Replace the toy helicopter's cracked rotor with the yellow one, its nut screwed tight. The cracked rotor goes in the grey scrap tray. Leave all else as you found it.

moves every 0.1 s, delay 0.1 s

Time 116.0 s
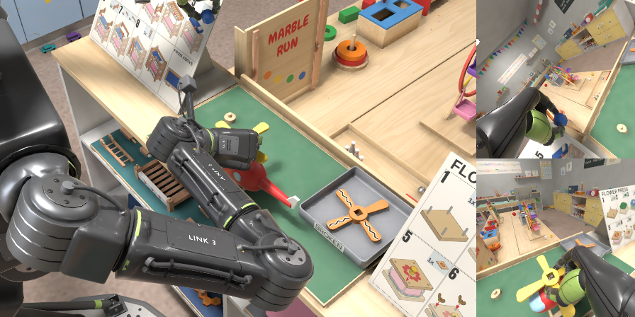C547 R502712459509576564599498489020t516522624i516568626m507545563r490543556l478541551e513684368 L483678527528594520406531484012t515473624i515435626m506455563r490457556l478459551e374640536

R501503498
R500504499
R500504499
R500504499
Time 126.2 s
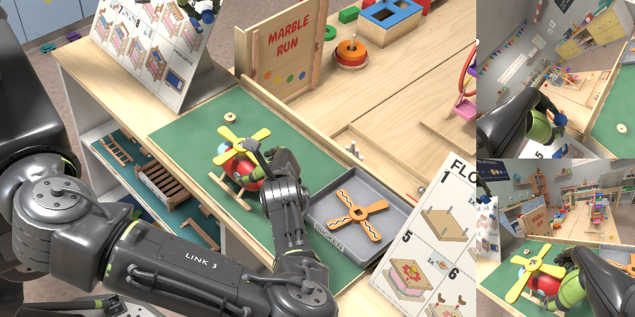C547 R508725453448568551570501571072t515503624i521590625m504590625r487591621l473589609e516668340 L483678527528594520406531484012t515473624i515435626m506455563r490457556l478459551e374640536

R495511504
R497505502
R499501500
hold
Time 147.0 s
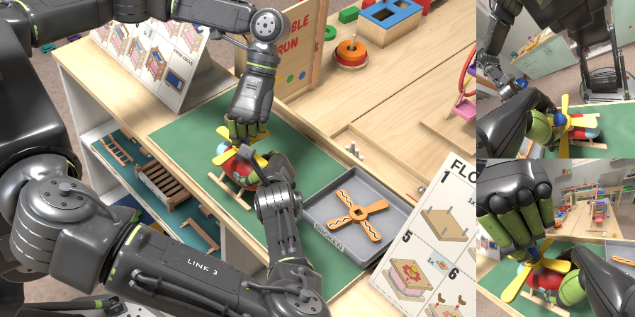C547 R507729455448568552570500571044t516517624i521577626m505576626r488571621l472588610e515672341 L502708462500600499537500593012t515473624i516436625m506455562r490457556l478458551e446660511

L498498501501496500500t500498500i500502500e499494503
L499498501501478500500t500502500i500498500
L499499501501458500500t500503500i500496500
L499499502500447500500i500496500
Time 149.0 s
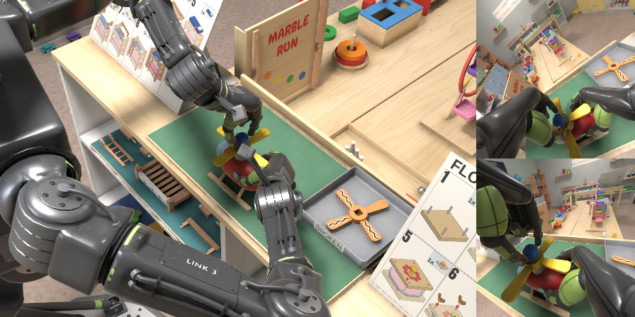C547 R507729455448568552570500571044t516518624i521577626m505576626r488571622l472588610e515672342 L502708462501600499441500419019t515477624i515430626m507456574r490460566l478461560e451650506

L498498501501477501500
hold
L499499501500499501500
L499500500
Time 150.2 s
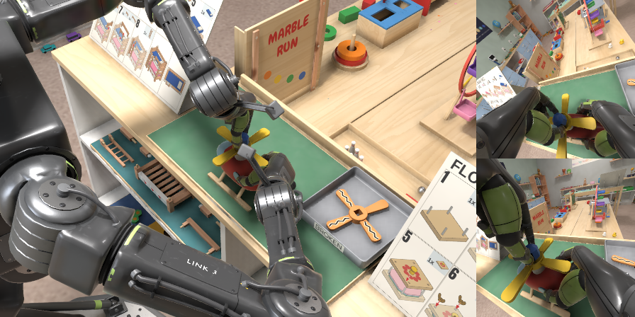C547 R507729455448568552570500571044t516518624i521577626m505576626r488571622l472588610e515672342 L502708462500600500467500405012t515473624i515435626m507456574r490460565l479461559e455643501

L499498501500512500500i503518494m500500497r500500497
L500498500500524500500t501481494i503518494m500500497r500500497l501499497
L500498500499541500500m500500497
L500498500499553499500m500500497r500500497
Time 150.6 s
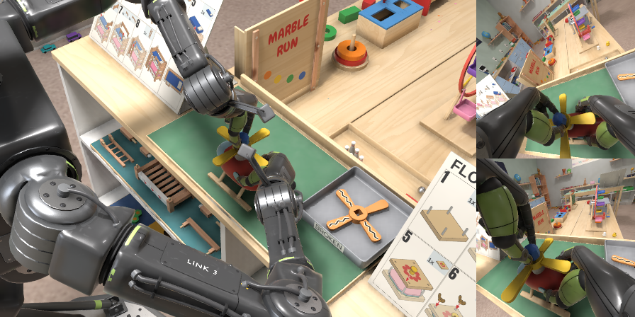C547 R507729455448568552570500571044t516518624i521577626m505576626r488571622l472588610e515672342 L502708462500600500435500424011t515472624i515436625m507456569r490460561l479460555e450641508

L499498500499558499500t502482495m500500497r500500497l500500498
L499497500500557499500e462494535
L500497499500553499500m500500497r500499497l500500498
L500497499499549500500
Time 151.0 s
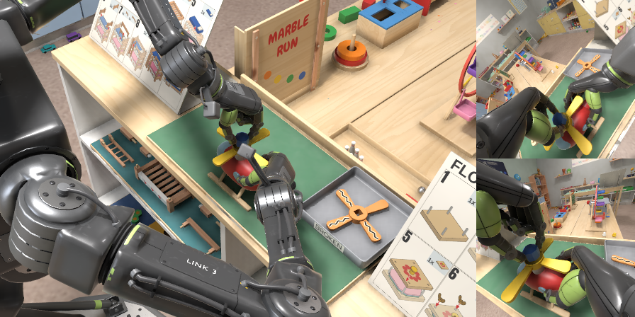C547 R507729455448568552570500571044t516517624i521577626m505576626r488571622l472588610e515672342 L502708462500600501401500487011t516472624i515436625m507456566r490460559l479460553e435639522

L499497499499542500500m500500497l500499499e482491511
L499497499499535499500
L499497499499531499500t500482495m500499498r499499499l500499499
L500497499499530499500
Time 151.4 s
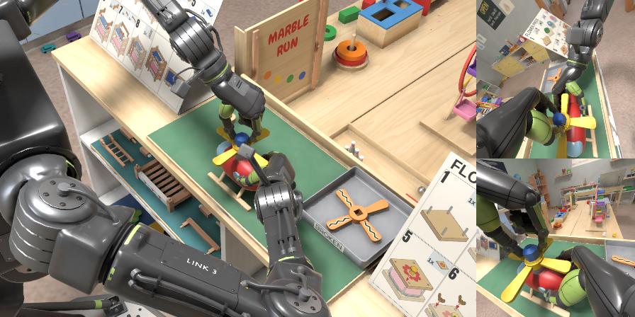C547 R507729455448568552570500571044t516517624i521577626m505576626r488571622l472588610e515672341 L502708462500600501410500544011t516472624i515436625m507456563r490459557l479459552e430636525

L500497499499531499500e498518504
L499497499500531499500t501482494r500498499l500499500e500536504
L499497499500531499500e502542501
L499497499500536500500e509546493
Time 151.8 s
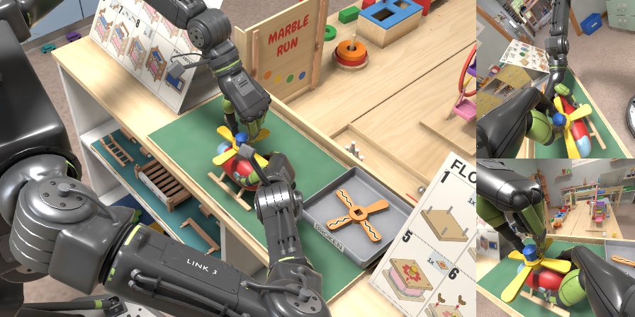C547 R507729455448568552570500571044t516517624i521577626m505576626r488571622l472588610e515672342 L502708462501600500443500582011t515472624i515436625m507455562r490457556l478458551e430649526

L498497499500544500500e520542483
L498497499500552500500
L498497499500556500500
L498497499500551500500
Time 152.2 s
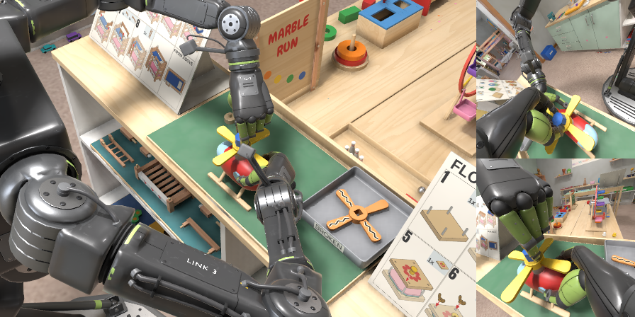C547 R507729455448568552570500571044t516517624i521577626m505576626r488571622l472588610e515672342 L502708462500600500511500599011t515472624i515436625m507455562r490457556l478458551e441661516

L498496499499530500500
L498496499500511500500
hold
hold
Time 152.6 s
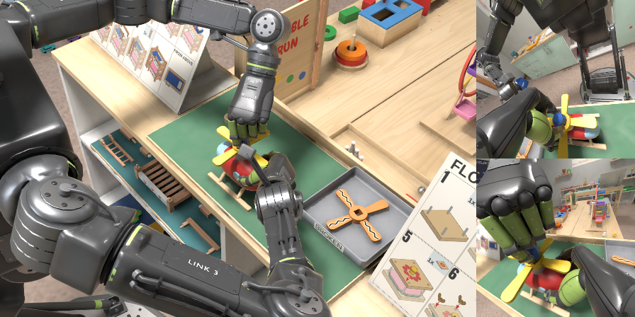C547 R507729455448568552570500571044t516517624i521577626m505576626r488571622l472588610e515672341 L502708462500600499538501593012t515472624i515436625m507455562r490457556l478458551e446661511

Lt501488497i502512497
L499497500500496499500t500497499i500503499e498494504
L499497500500478500500t500502500i500499500
L499497501501458500500t500503500i500496500
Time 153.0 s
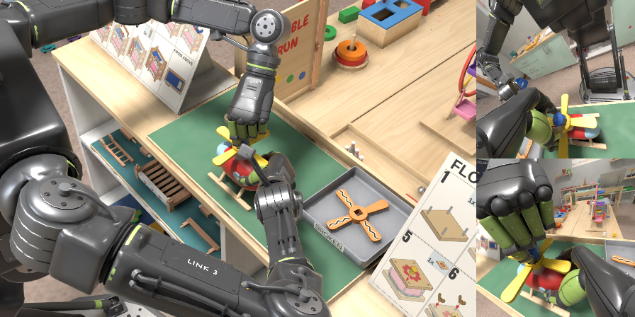C547 R507729455448568552570500571044t516518624i521577626m505576626r488571622l472588610e515672341 L502708462501600500532500595014t515474624i515436625m507455562r490457556l478458551e444660513

L498499502500448500500t501503500i500495500
L499500501500447500500t501502500
L499501501499451500500t500501500m500501502r500501501l500501501e473488521
L500500500499457499500i500499500m500501506r500501502l500500503
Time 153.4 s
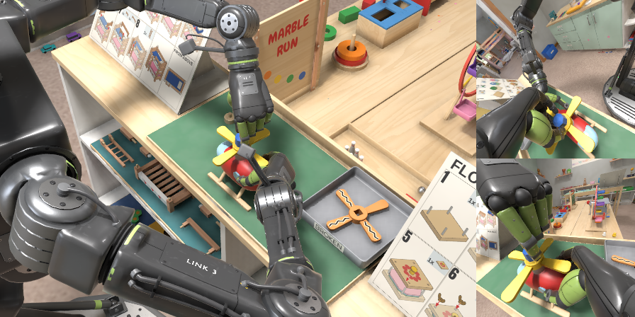C547 R507729455448568552570500571044t516518624i521577626m505576626r488571622l472588610e515672342 L502707462500600501461499592019t515477624i515431625m507455562r490457556l478458551e431657525

L499500501500460500500t500499500m499500507r500502506l500501504
L499500500500461500500m499500506r500501504l501502506e492496505
L499500500500461500500m500500506r500502506
L499500500500460500500m500501504r500501505l500501502
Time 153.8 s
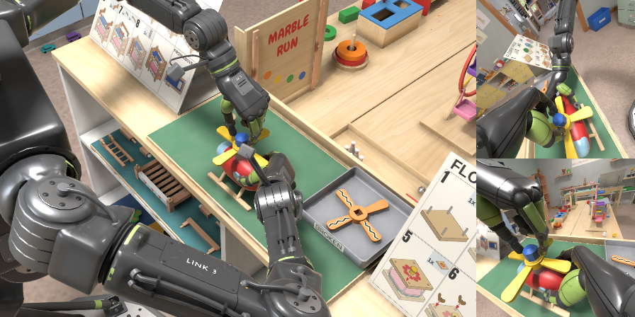C547 R507729455448568552570500571044t516518624i521577626m505576626r488571622l472588610e515672342 L502708462500600500416500554019t515476624i515430625m506456570r490459561l478460556e427654527

L499500500500457500500m500501503l500500502
L500499500500453500500m500500502
L500499500500449500500r500500501e530505478
L500500500500447501500
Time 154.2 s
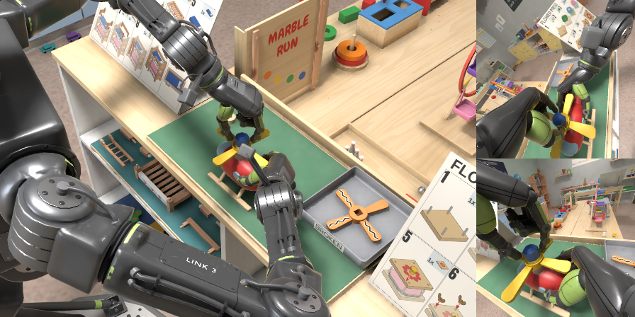C547 R507729455448568552570500571044t516517624i521577626m505576626r488571622l472588610e515672342 L502708462500600500400500492018t515476624i515430625m506457574r490460565l478460559e435657522

Rt496533490i499480495 L499499501501446501500
L498500501501446501500e536503464
L498500500501446501500e536485462
L498499500501452501500e530476466
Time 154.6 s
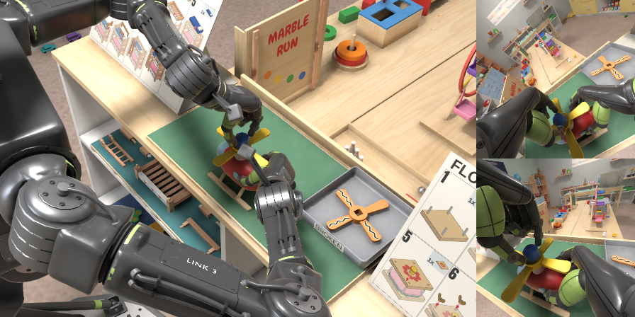C547 R507729455448568552570500571044t516517624i522577625m505576626r488571622l472588610e515672342 L502708462501600499436500423018t515476624i515430625m507456574r490460566l478460559e449657508

L498498501501472501500e517482479
L498499501501490501500
hold
L499499501
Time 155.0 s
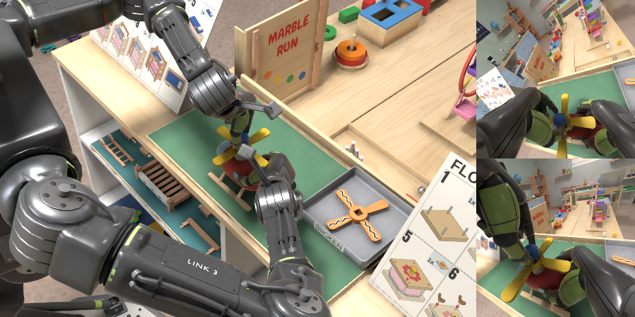C547 R507729455448568552570500571044t516517624i522577625m505576626r488571622l472588610e515672342 L502708462501600500466500406018t515476624i515430625m507456574r490460566l478460559e454652503

Lt500495500i500505500
Le501495499
Li500505500
L499499501t500501500i500506500
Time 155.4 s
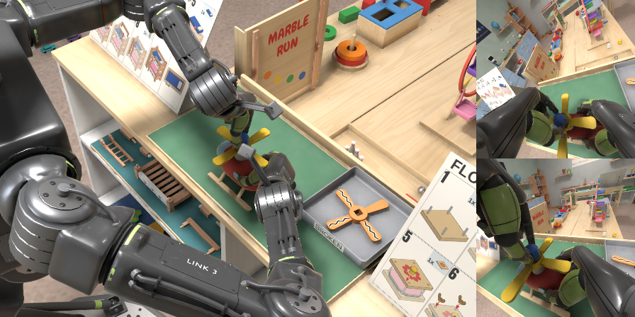C547 R507729455448568552570500571044t516517624i522577625m505576626r488571622l472588610e515672342 L502708462501600500466500406014t515474625i515433626m507456574r490460566l478460559e454651502

L499499501500501500500t500495499i500506499
L499499501500502500500t501487497i502512496m500500497r500500498l501500498
L499499500500505500500t502480494i503517494r500500497
L499499501500510500500t502480494i503517494m500500497l501499497e496493506
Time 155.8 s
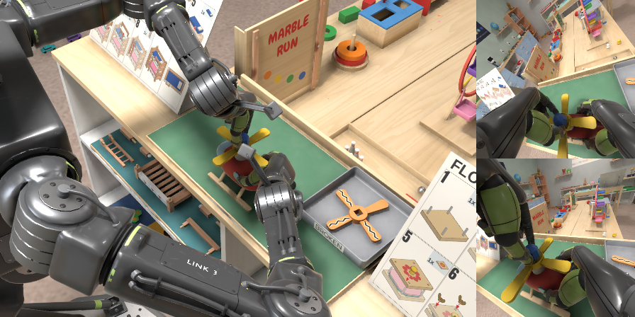C547 R507729455448568552570500571044t516517624i522577625m505576626r488571622l472588610e515672342 L502708462500600500464500407012t515473624i515435625m507456573r490460565l479460558e453651503

L499499501500520500500i503518494m500500497r500500497
L500499501500537499500m500500497r500500497l500500498
L500499501499552499500m500500497l500500498e470490535
L500498500499558500500m500500497r500500497l500500498
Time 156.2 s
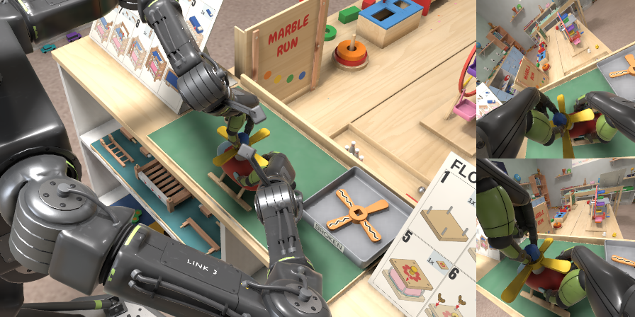C547 R507729455448568552570500571044t516517624i522577625m505576626r488571622l472588610e515672342 L502708462500600500430500429011t516472624i516436625m507456569r490460561l479460555e446647513

L500498500500557499500e463492533
L500498499499554499500m500500497r500499497l500499498
L499498499499550499500
L500498499499544499500t500482495m500500497l500499498e480491513
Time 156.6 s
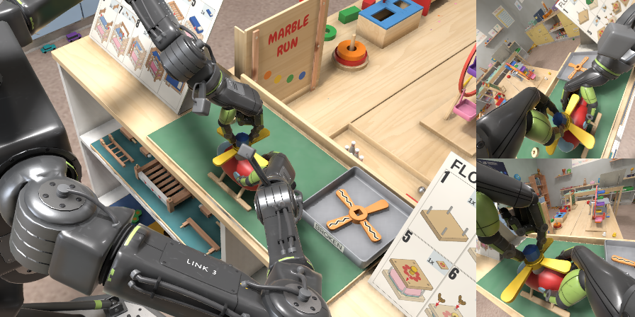C547 R507729455448568552570500571044t516517624i522576625m505576625r488571621l472588610e515672342 L502708462499600501400499503011t516472624i516435625m507456566r490459558l478459553e432644524

L499498499499538499500m500499498r500499498l500499498
L499497499499534499500
L500497500499533499500
L500497500499533499500t502482495m500499499r499498499
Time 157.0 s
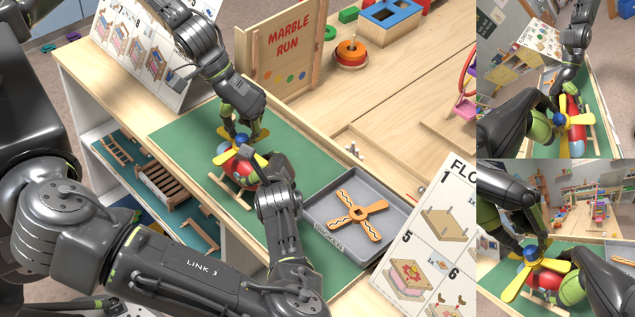C547 R507729455448568552570500571044t516517624i522576625m505576625r488571621l472588610e515672341 L502708462500600501420500560011t515472624i516435625m507455563r490458556l478458551e429642526

Re498503500 L500497499499532499500e503530500
L499497499500533499500e505541497
L498498499500540500500e513545488
L498499499500549500500
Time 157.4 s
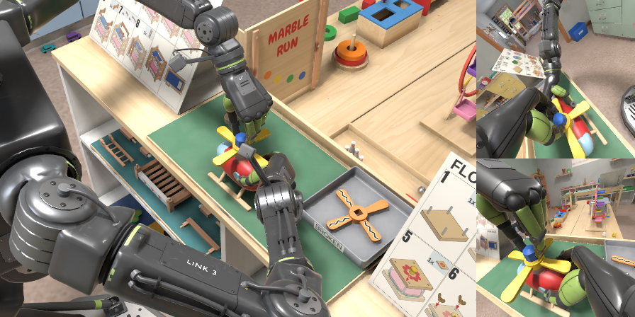C547 R507729455448568552570500571044t516517624i522576625m505576625r488571621l472588610e515672341 L502708462500600501460500592012t515472624i516435626m507454562r490457555l478458551e432657524

L498498499500555500500
L498498499500557499500
L498498499499544499500
L498497499500521500500
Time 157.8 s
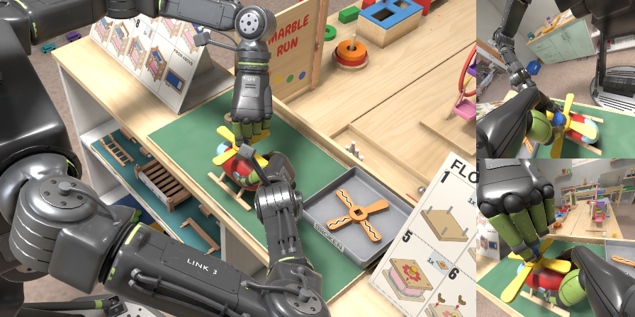C547 R507729455448568552570500571044t516517624i522576625m505576625r488571621l472588610e515672342 L502708462501600499533500594012t515472624i516435625m507454562r490457555l478458551e445661512

hold
hold
hold
Lt501491498i501509498
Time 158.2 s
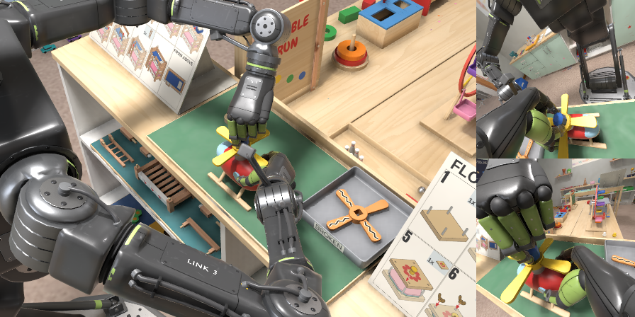C547 R507729455448568552570500571044t516517624i522576625m505576625r488571621l472588610e515672341 L502708462500600500538500593012t515472624i516435625m507454562r490457555l478458551e446661510

L498498501500496500500t500501500i500499500
L498498501500478500500t500502500i500498500e486498516
L499499501501458500500t500504500i500496500
L499499501501447500500i500496500
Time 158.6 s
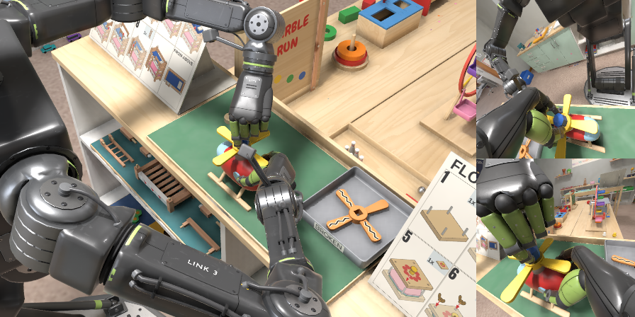C547 R507729455448568552570500571044t516517624i522576625m505576625r488571621l472588610e515672342 L502708462500600501498499600018t515476625i516432626m507454562r490457555l478458551e440661517

L499500501500446500500e466493528
L499500501499451499500m500501504r500501502l500501501
L500499501499457499500m500502507r500502506l501502505
L499499500499460500500m500502507r500501505l500502504
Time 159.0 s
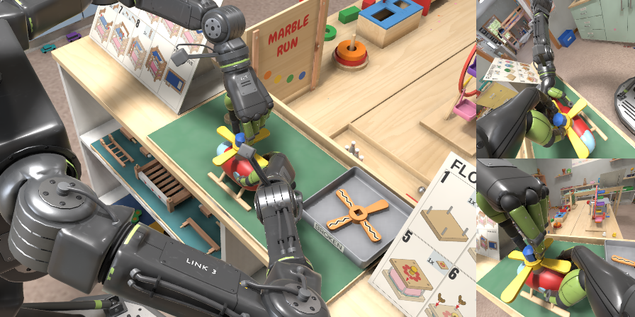C547 R507729455448568552570500571044t516517624i522576625m505576625r488571621l472588610e515672342 L502708462500600500440500580019t515477625i516430626m507456566r490458558l478459552e429657526

L499499500500461500500t500499500m499501507r500503505l501502506
Rt497534491i499481496m500490498r500495498 L499500500500462500500m499500505r500502504e498500501
L499500500500460500500i499500500m500500502l501501504
L499500500500456500500m500500502r500500502
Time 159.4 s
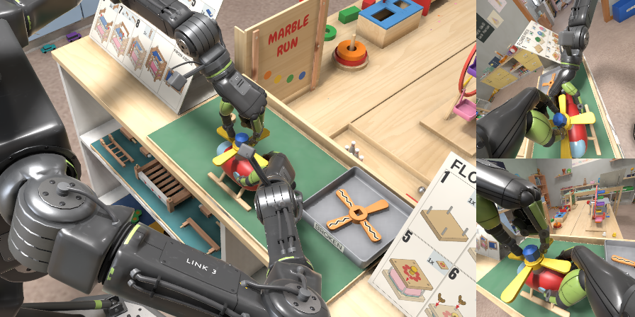C547 R507729455448568552570500571044t516517624i522576625m504576626r488571621l472588610e515672342 L502708462500600500404500527018t515476625i515430626m506457573r490461564l479461559e428656527

L500499500500453500500r500500502
L500499500500450500500r500499502e529505479
L499499500501447501500
L499500500501446501500
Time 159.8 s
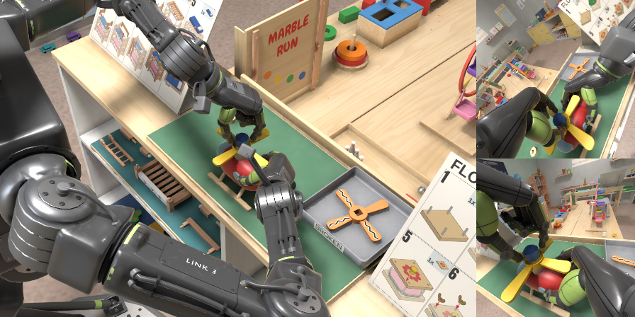C547 R507729455448568552570500571044t516517625i522577625m504576626r488571621l472588610e515672342 L502708462500600499407500463018t515476625i515430626m506457574r490460566l479461559e438659519

L499500500501446501500e538497463
L498500500501446501500e537478462
L498498501501452501500e530472466
L498498501501472501500e517480479
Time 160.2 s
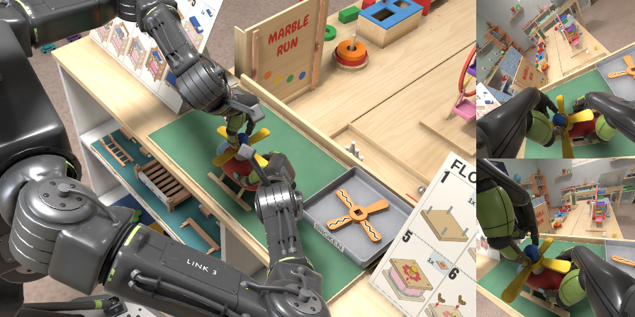C547 R507729455448568552570500571044t516517625i522577625m504576626r488571621l472588610e515672342 L502708462501600499458500409018t515476625i515430626m506457574r490460566l479461559e452653505

L498499501501490501500
hold
hold
Lt500494500i500506500
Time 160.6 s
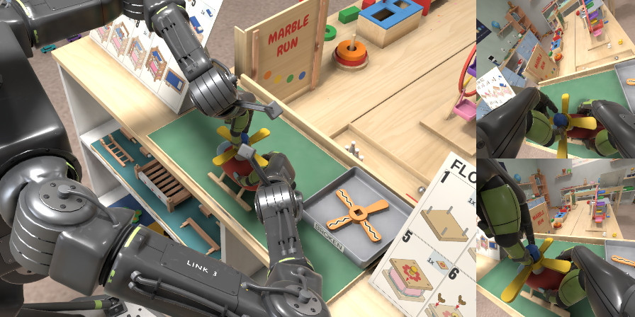C547 R507729455448568552570500571044t516517625i522577625m504576626r488571621l472588610e515672342 L502708463501600500467500406018t515476625i515430626m506457574r490460566l479461559e454651503

Rt497534490r501496499 Le501494499
Lt500494500i501507500
L498499501500501500500t500500499
L499499501500502500500t500492498i501508498m500499500r500500499
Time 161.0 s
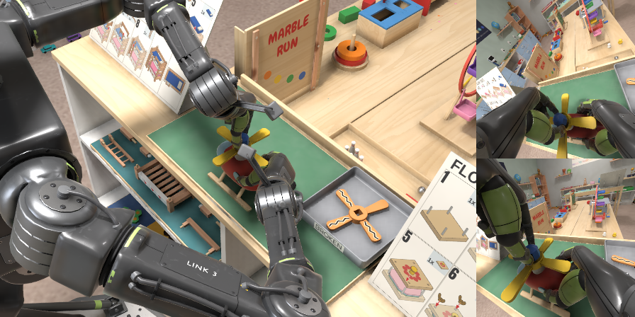C547 R507729455448568552570500571044t516517625i522577625m504576626r488571621l472588610e515673342 L502708462500600500465500406013t515474625i516434626m506457574r490460566l479461559e454650503

L499499501500504500500t501485495i502515495m500500497r500500497l500500498
L499499500500509500500t502478494i503519493l501500497
L499499500500517500500m500500497r500500497
L500498501499534499500t501480494m500500497r500500497l501499497e483490522
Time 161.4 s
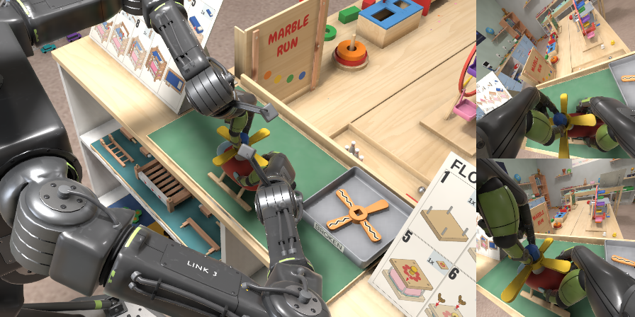C547 R507729455448568552570500571044t516518625i522577625m504576626r488571621l472588610e515673341 L502708462500600500447500415010t515472624i516436625m506457571r490460563l479461557e452649505

L500498501499550499500m500500497r500500497
L500498500500557499500m500500497r500500497l500500498e466489536
L500498500500557499500m500500497r500500497l500500498
L500498499499554499500
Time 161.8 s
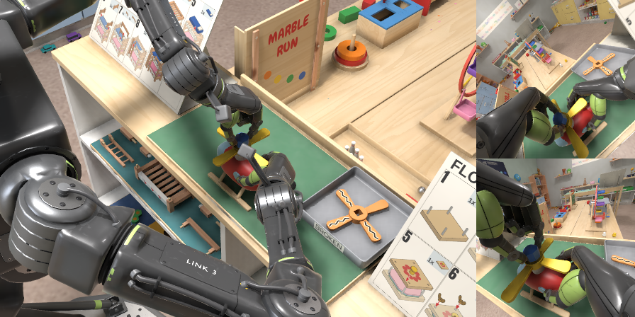C547 R507729455448568552570500571044t516517625i522577625m504576626r488571621l472588610e515672342 L502708462500600501404500470011t515472624i516436625m506457567r490460560l479461554e439645519

L499498499499551499500t502481494m500500497r500499497l500499498e469493523
L499497499499545499500
L499497499499539500500
L499498499499535500500m500499498r500499499l500499499
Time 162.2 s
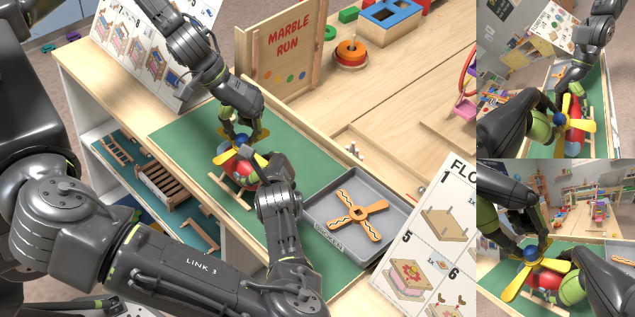C547 R507729455448568552570500571044t516517625i522577625m504576626r488571621l472588610e515672341 L502708462500600501407499536010t515471624i516435626m506456565r490459557l479460552e430641526

L500497499499533499500
L500497499499533499500
L499497499500533499500t503482495m500499499r499499499l500499499e503528500
L499497498500533499500e504539498
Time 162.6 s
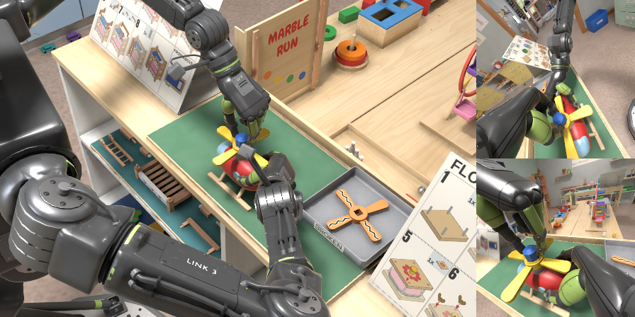C547 R507729455448568552570500571044t516517625i522577625m504576626r488571621l472588610e515672341 L502708462500600501435500576011t515471624i516435626m506455563r490458556l478459551e429646526

L498497499499537500500e510545491
L498497499500545500500
L498498499500552500500
L497498499500556500500
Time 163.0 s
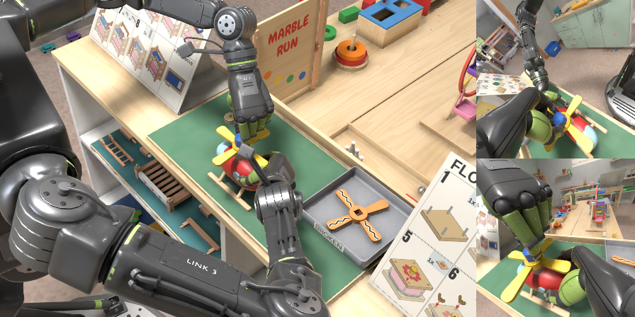C547 R507729455448568552570500571044t516517625i522577625m504576626r488571621l472588610e515672341 L502708462500600501493499600011t516471624i516435626m506455562r490458556l478458551e438660519

L497497499499549500500
L497497499499528500500
hold
hold
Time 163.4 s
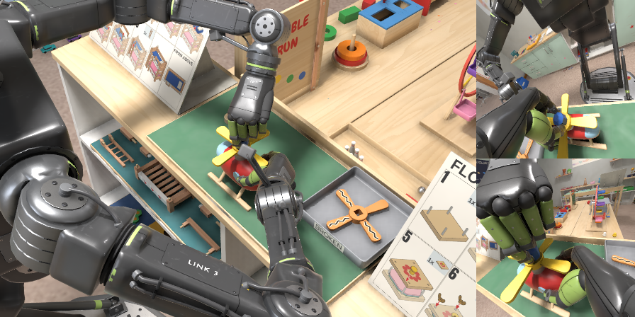C547 R507729455448567552570500571044t516517625i522577625m504576626r488571621l472588610e515672341 L502708462500600499537501593012t516472625i516435626m506455562r490458556l478458551e446661511

L498497501501500500500
L499499500500500500500
Rt496534490m501489497r500497499
hold
